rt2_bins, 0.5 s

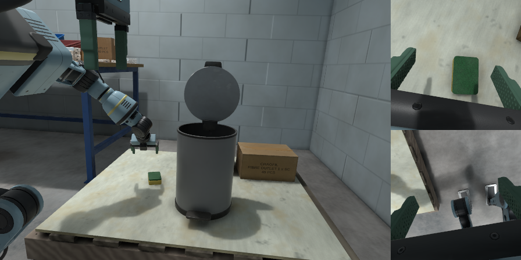R 467 89 737, 0 0 -100, 0 -100 0, 110. L 311 801 312, -13 62 -77, 98 21 0, 104. Camera 676 -361 737, -10 96 -25, 99 11 4

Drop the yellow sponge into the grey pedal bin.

0 128 128 128 128 128 128 0 122 128 97 127 128 134 13
